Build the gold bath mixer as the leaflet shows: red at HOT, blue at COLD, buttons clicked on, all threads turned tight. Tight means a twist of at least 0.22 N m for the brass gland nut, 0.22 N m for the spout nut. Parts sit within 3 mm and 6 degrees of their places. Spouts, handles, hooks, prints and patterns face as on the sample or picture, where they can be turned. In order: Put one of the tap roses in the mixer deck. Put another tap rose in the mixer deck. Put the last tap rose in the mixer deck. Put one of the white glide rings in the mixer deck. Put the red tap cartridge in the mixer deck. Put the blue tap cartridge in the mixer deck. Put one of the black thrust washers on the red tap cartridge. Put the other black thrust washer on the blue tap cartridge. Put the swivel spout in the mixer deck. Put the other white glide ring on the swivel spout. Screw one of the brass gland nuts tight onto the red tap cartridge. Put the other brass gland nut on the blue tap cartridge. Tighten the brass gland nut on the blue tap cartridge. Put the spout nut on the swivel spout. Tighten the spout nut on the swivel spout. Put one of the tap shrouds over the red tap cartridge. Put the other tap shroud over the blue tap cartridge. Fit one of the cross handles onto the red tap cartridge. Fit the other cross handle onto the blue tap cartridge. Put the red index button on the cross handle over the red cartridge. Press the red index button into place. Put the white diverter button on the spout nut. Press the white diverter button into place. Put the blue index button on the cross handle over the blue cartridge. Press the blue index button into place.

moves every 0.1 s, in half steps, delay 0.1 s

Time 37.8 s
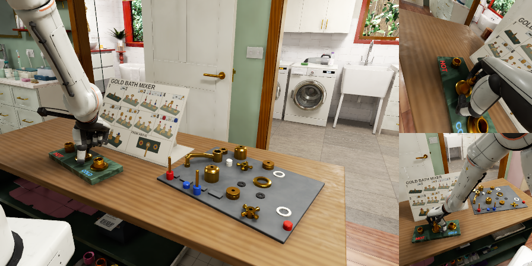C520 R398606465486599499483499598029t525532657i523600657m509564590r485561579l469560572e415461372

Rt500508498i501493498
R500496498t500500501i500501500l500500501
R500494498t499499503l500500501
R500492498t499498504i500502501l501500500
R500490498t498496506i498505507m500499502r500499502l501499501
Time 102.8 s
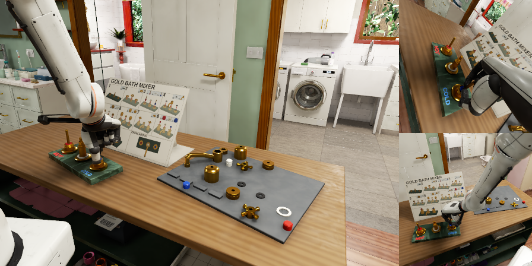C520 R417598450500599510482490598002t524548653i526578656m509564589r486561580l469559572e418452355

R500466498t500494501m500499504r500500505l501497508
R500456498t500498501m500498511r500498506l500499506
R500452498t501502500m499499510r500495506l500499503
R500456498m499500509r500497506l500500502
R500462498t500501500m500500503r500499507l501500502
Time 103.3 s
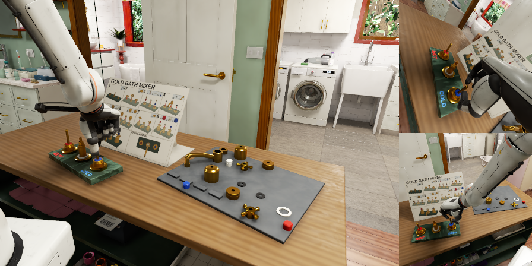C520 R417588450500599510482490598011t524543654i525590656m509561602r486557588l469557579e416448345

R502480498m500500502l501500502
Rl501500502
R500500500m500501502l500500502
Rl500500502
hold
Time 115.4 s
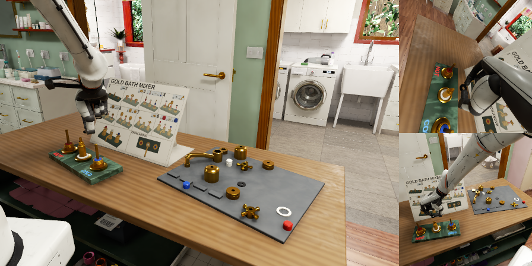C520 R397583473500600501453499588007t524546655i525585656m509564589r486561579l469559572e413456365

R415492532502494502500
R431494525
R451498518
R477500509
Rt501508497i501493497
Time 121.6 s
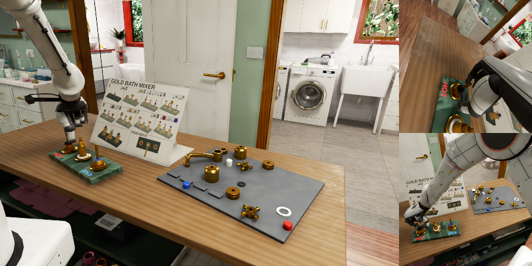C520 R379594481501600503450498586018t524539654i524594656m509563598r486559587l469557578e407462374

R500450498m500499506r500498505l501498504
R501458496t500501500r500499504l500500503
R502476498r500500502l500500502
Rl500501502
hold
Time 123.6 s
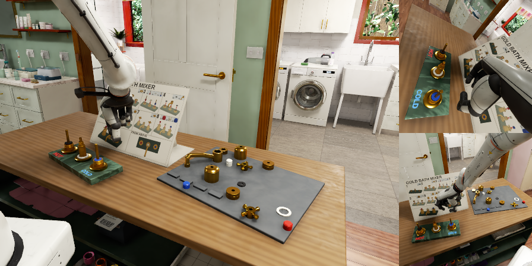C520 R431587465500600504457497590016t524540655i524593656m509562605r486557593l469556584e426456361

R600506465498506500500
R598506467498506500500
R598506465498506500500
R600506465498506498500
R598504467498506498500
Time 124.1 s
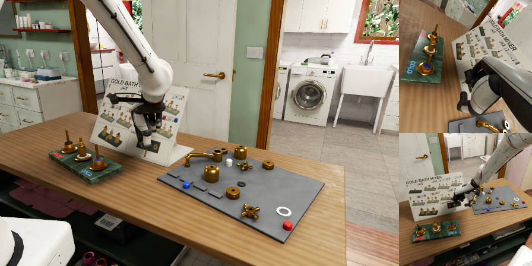C520 R459589455499600503462497592016t524540655i524593656m509562605r486557593l469556584e437457359

R598506467498506500500
R600506465498506500500
R600506465498506498500
R598504465500506498500
R598504467500506500500
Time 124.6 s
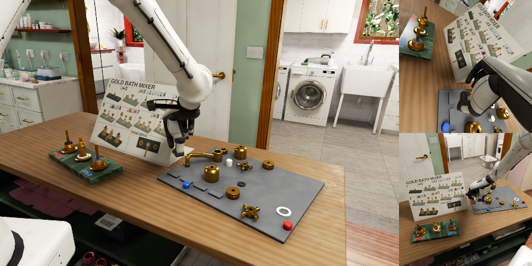C520 R486591446499600503467497594016t524540655i524593656m509562605r486557593l469556584e449462358

R598506467498506500500
R598508467
R596508466500504498500
R596510466500506498500
R596514466
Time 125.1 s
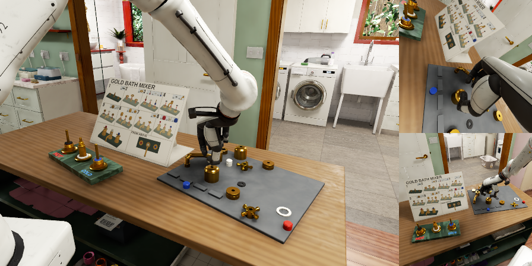C520 R513593438499600503471497596016t524540655i524593656m509562605r486557593l469556584e462470357

R593522468498504500500
R582530472
R558538478500502498500
R532540487
R512524494
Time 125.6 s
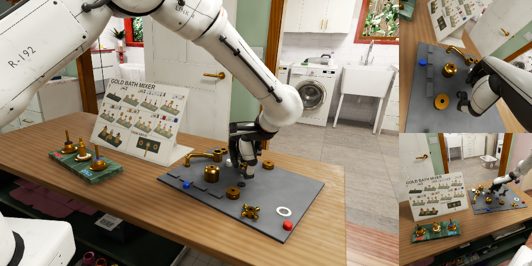C520 R535602430498600503474497596016t524540655i524593656m509562605r486557593l469556584e475482356

hold
R498498500
hold
hold
hold
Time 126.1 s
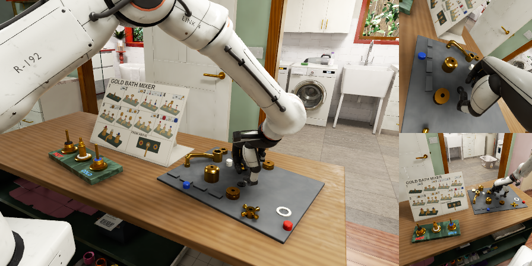C520 R536604430499600503474497596016t524540655i524593656m509562605r486557593l469556584e475483357

R496496499
R494496501
hold
R496498499
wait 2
R498498500
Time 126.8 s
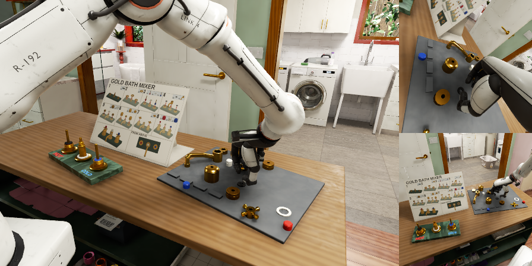C520 R535604430499600503474497596016t524540655i524593656m509562605r486557593l469556584e475482357

R500502502
R499506504
R500508502
R498508500
R498508500
R498508500
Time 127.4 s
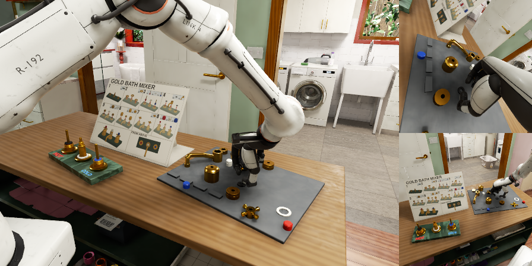C520 R536606431499600503474497596016t524540655i524593656m509562605r486557593l469556584e476484357

R498508498
R498508498
R498508498
R498508500
R498508500
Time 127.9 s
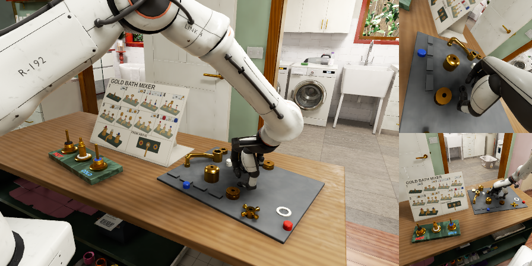C520 R536609431499600503474497596016t524540655i524593656m509562605r486557593l469556584e477485358

R498508500
R498506498
R498506498
R498504498
R498498500
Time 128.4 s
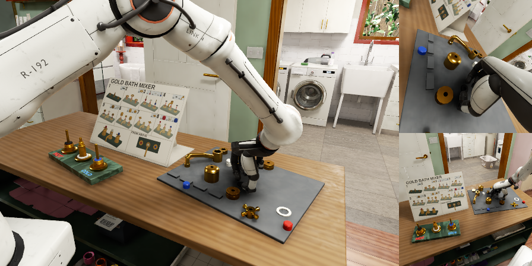C520 R536611431499600503474497596016t525541654i524593656m509562605r486557593l469556584e477486358

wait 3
Rt499499500
hold
Rt499501500i500499500
Rt500505500i500495500
R498500498
Ri501495500
Rt500502500i500496500
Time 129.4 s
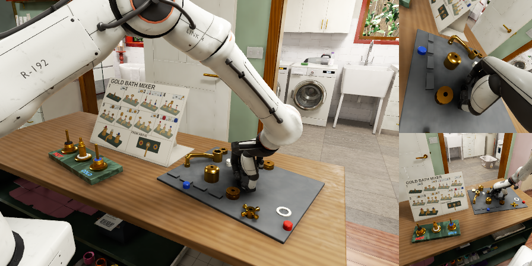C520 R536611431499600503474497596009t524545654i525588656m509562605r486557593l469556584e477486358

Ri500496500
Rt500498500i500500501
Rt501501499i501497499m500500499r500500499l501500499
Rm500500496r500501497l501500497
Rt500504499i500496499m500500495r500500496l501500496
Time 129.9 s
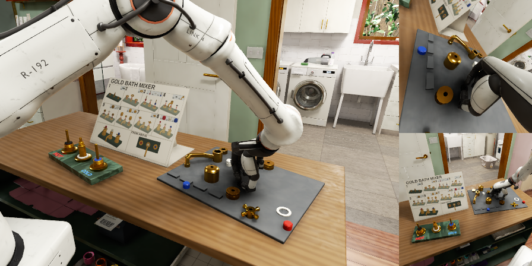C520 R536611431499600503474497596008t525545654i526586656m509562603r486557592l470556583e477486358

Rm500500496r500500496
Rm500500497r500501497l500501497
Rt501505498i501496498m500500497r500501497
Rt501506498i501494498m500500496r500501497l500501497
hold
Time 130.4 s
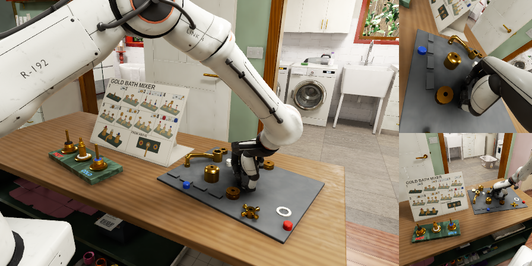C520 R536611431499600503474497596008t524545654i525586656m509562597r486558587l470557578e477486358

Rt501507498i501493498m500500497r499501497l500501498
R498498500
R498494500t501509497i501492497m500501497r500501497l500501498
R496482499
R494466499m500501497r500501497l501501497
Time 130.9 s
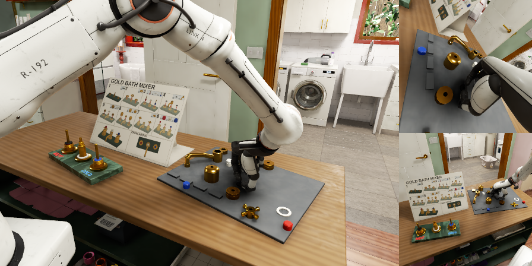C520 R536610431499600503474497596007t524546655i525585657m509563592r486559583l469558575e477485358

R484450500t501505498i501495498m500501497r499501497
R467440503i501496498r499502498
R443440508i501495498
R424446511t501506497i501494497
R407456514t501507497i501493497r500501499
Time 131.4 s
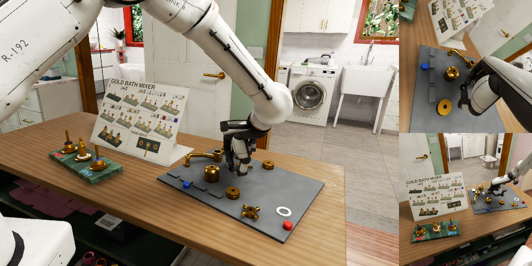C520 R524595433500600503474497596007t524546655i525585657m509564589r485561580l469559573e466472356

R403468513t501508497i501492496
R398476514t501509497l500500499
R400480514t501510496i502491495
R398484514
R396488513
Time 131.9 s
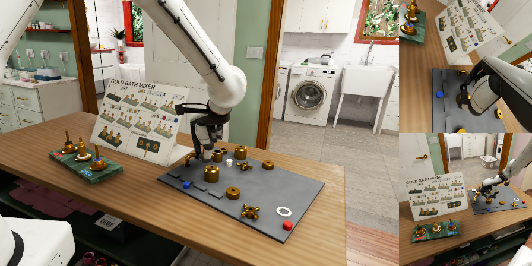C520 R497589437500600503474497596007t524546655i525585657m509564589r486561579l469559572e449460353

R398490514
R398490514
R398490516
R398488514
R398488514
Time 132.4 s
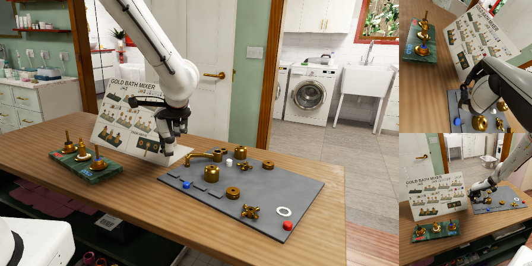C520 R469587441500600502474498596007t524546655i526585657m509564589r486561579l469559572e435453350

R398488514
R398490514
R398490514
R400488514
R400488514
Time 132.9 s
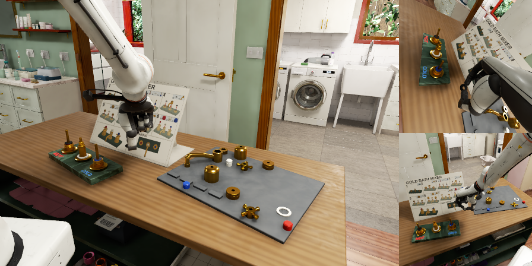C520 R441584445500600502474498596007t524546655i526585657m509564589r486561579l469559572e423449345

R401490512
R405490513
R424492511
R443498508
R469500503
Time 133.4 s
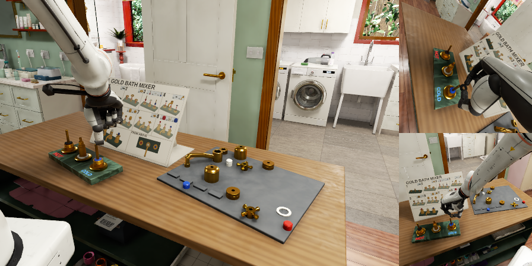C520 R418583449500600502474498596007t524546655i526585657m509564589r486561579l469559572e416448343

Rt501508497i501493497m500500499
R500498498t501507497i501494497
Rt501505498i500496498
Rm500500501l501500501
Ri501496498
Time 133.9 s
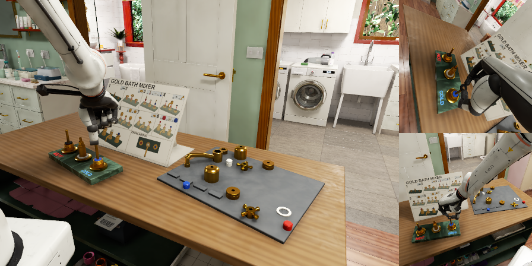C520 R417583449500600503474497596007t524546655i525585657m510564589r486561579l469559572e416448343

R502500498r500500501
R504500499
hold
hold
hold
R502502500500500498500
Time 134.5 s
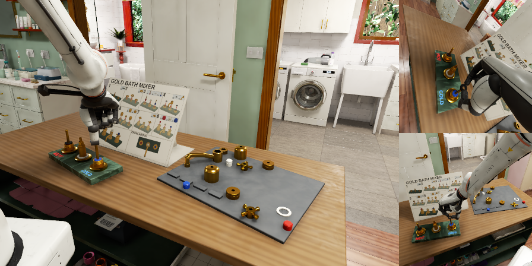C520 R417583449500600503474497596007t524546655i525585657m509564590r486561580l469559573e416448343

R502506500501500496500
R502508500503500495500
R502506498
R502506498500500500500
R502504498
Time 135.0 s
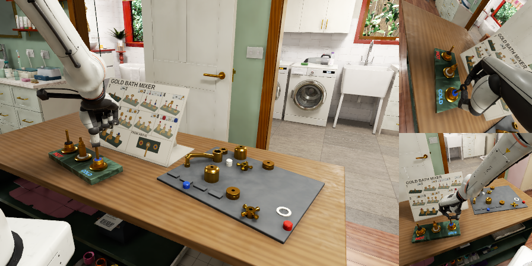C520 R418585449502600504474497596007t524546655i525585657m509564590r486561580l469559573e416448345

R500504498
R500502498
R500504498
R500504498
R500504498
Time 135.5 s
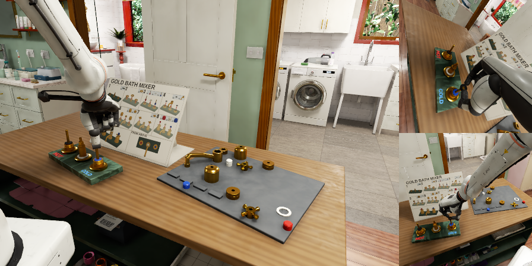C520 R418586449502600503474497596007t524546655i525585657m509564590r486561580l469559573e417449346

R500506498
R500508498
R500508498
R500508500
R500510500
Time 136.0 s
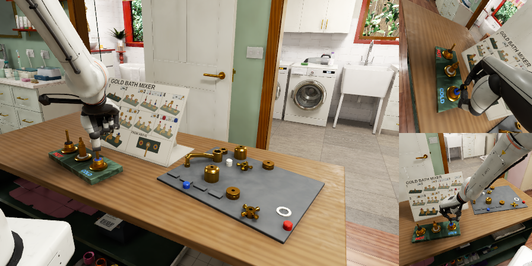C520 R418589449502600503474497596007t524546655i525585657m509564590r486561580l469559573e417449348

R500510498
R500510498
R500510498
R500508500
R500508498
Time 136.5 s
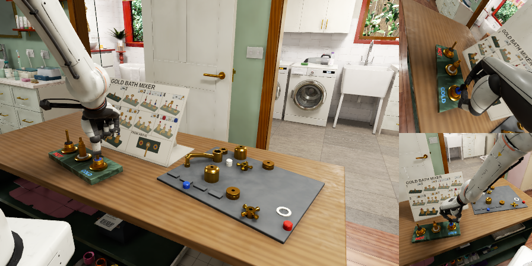C520 R418592449502600503474497596007t524546655i525585657m509564590r486561580l469559573e417450350

R500508498
R500510498
R502510498
R502510498
R500510500
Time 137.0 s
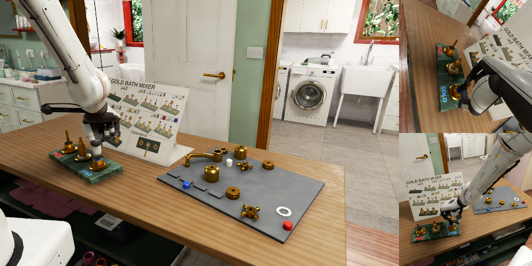C520 R418595449502600503474497596007t524546655i525585657m509564590r486561580l469559573e418451353

R500508500
R500508498
R500510498
R500510498
R500510498
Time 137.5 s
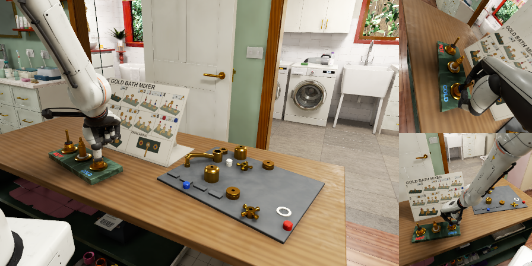C520 R418598449502600503474497596007t524546655i525585657m509564590r486561580l469559573e419452355

R500508498
R500508498
Ri500495498
R500498498r500500499
Ri501495498
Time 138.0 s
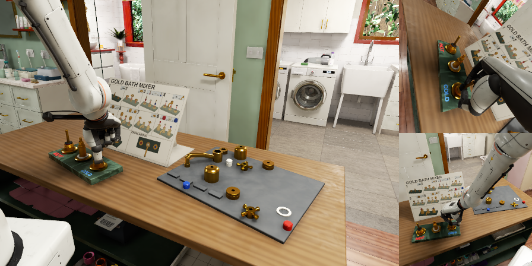C520 R418599449502600504474497596007t524546655i525585656m509564590r486561580l469559573e419452356

hold
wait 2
R500498498t500502499i500498499
R500496498t500500499i500499500
Rt500499500i500501500
R500494498t500498500i500502500
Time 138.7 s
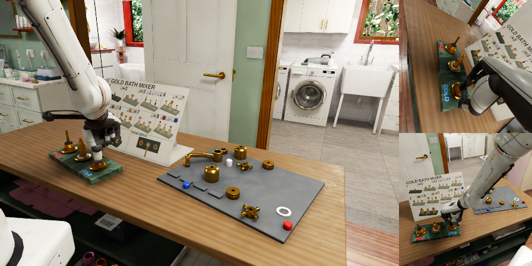C520 R418599449502600503474497596007t524545654i525584657m509564590r486561580l469559573e419452356

R500494498t500497500i500503500
R500490498t500493500i499509500m500498507r500499502l501497503
R500480500t500495500m500499508r500497509l501496505
R500466500m499500509r500499507l501498508
R500456498m499500508r500499503
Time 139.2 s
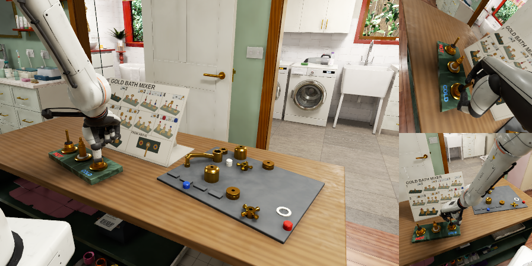C520 R418596449502600504474497596018t524539654i524594657m509563597r486558586l470556577e418451352

R500452498m500499507r500500503l501499504
R500456498m500499504l500500503
R500462498r500500503
R500478498m500500501r500500503l500500502
hold
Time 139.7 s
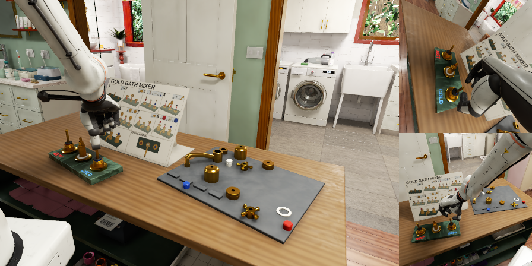C520 R418584449502600504474497596018t524539654i524595657m509562605r486558591l469556583e416448344

Rr500499502
hold
Rr500499501
Rt500496506i499506508m499500506
Rt500482518i499522519m499502527
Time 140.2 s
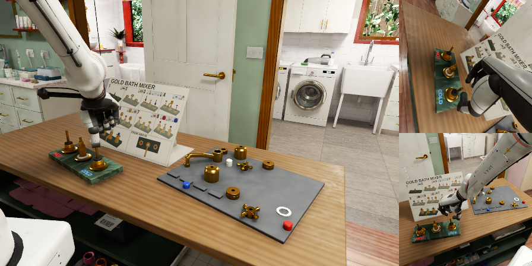C520 R418584449502600503474497596020t524538656i524597659m509561607r486557594l469555584e416448344

Rt501465522i502539520m497530558
Rt500457513i506541509m500576561
Rt497466502i508527500m501573537
Ri508512498m503550509
Rm502521500
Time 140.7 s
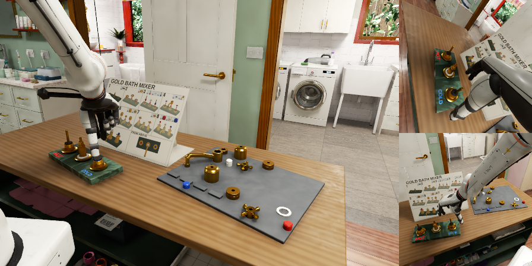C520 R418584449502600503474497596136t522486676i532648677m508640678r486557594l469555584e416448344

hold
hold
R504484499t500507501i500494501m500496500
R511470496t500513501i500488501m500489500
R526462494t500515501i500486501m500488500
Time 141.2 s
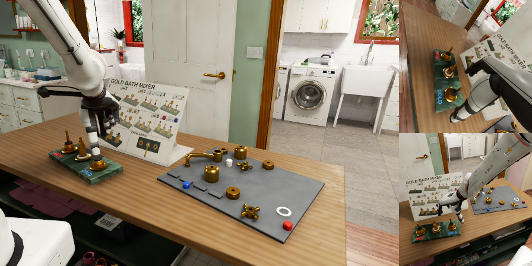C520 R419581449502600504474497596128t521492677i534641678m509643678r486557594l469555585e416448342

R541464491t500512500i500489500m500488500
R560472487t500512500i500489500m500488500
R577478485t500513500i500489500m500488500
R586488483t500513500i500489500m500488500
R590496482498502500500t500511500i500489500m500488500
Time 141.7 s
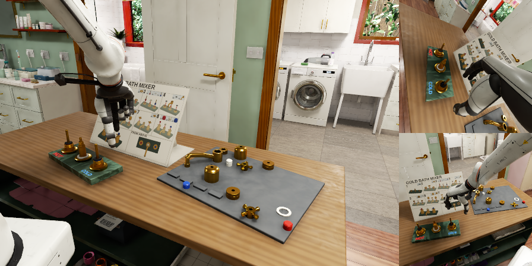C520 R436574446502600504474497596087t521514677i534621678m509623678r486557594l469555585e418447338

R588502483t500509500i500489500m500488500
R589504485498500500500t500509500i500488500m500488500
R588506491498500500500t500509500i500495500m500489500
R587506497498502500500t500502500i500494500m500495500
R587506503496502499500t500502500m500497500
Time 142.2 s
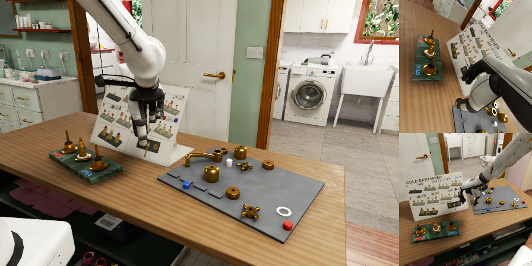C520 R460575443501600503474497597058t522527677i534607678m509605678r486557594l469555584e427449343

R588506508i500498500
R587504516t500507499i500497499m500496499r500500498l501501498
R583504523500502500500t500501500i500499500m500499500r499500500l501500500
R581504531m500501500r500500501
R578504536t500498500i500501500l500500501
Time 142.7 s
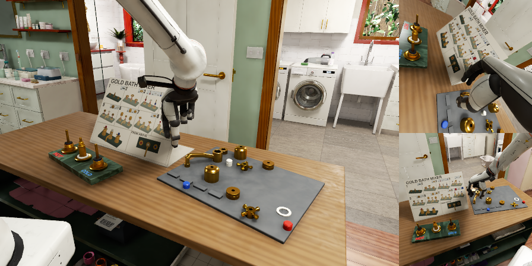C520 R484577449500600501475499597053t521529677i534603678m509603678r486557593l470555584e440456353

R577502542
R571504547498502498500
R570506551
R570508551
R569514550
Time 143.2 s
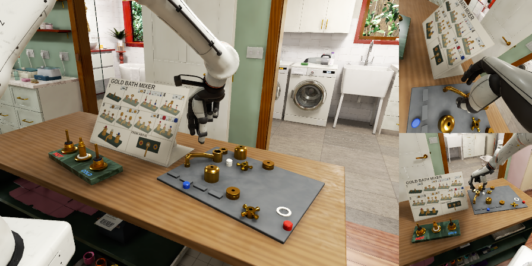C520 R505579462500600499476501597054t521529676i534604678m509604678r486557594l470555585e454468365

R563522549502500500500
R554532543
R544540533502502498500
R526542520
R510540509
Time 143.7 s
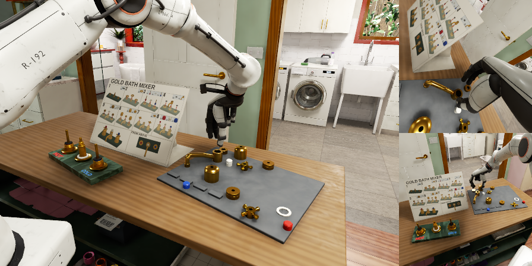C520 R519589472499600499476501597054t521529676i534604678m509604678r486557594l470555585e465485374

R500522502
hold
hold
hold
hold
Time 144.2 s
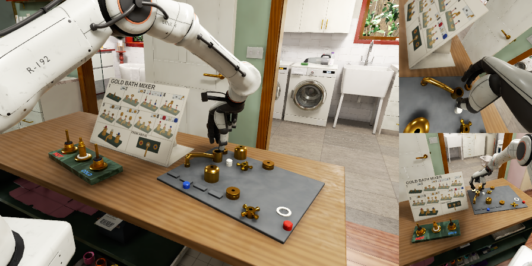C520 R519592473499600500476500597054t521529676i534604678m509604678r486557594l470555585e465486375

hold
hold
R496496499
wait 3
R498508498t500505500i500496500m500496500
R501520496
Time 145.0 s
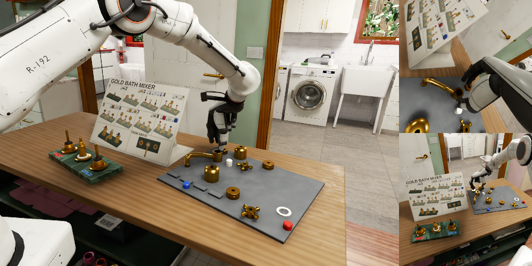C520 R519593473500600500476500597052t521530676i534603678m509603678r486557594l470555585e465486375

R501530496i500496500m500496500
R498532498t500503500i500496500m500496500
R498528500t500503500i500496500m500496500
R498522500t500503500i500496500m500496500
R498512498t500503500i500496500m500496500
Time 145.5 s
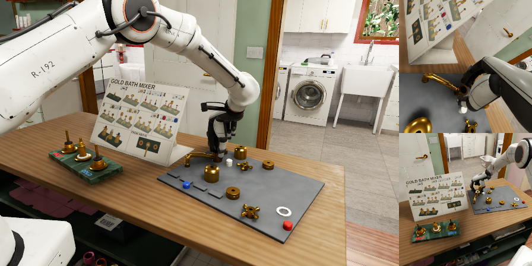C520 R519601473499600500476500597039t522536676i534596678m509596678r486557594l470555585e467490376

R498502498t500503500i500496500m500496500
Rt500504500i500496500m500496500
Ri500496500m500496500
Rt499499500i500499500m500496500
Rt500501500m499500500
Rt501517496i499493498m500494498r500500498l500500498
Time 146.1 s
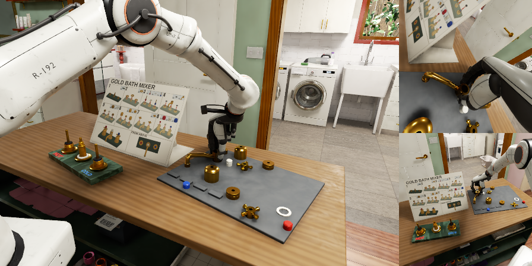C520 R519602472500600500476500597032t522537677i534591678m509590678r486557594l470555585e467490376

Rt503533490i498485495m499488494r500500496l501500496
Rt503536487i497482494m499484493r500500496l501501496
Ri497481494m499483493r500500496l501501496
R498494500t504536487i497480494m500482493r500500496l501501496
R498478500t505537486i497479493r499500496
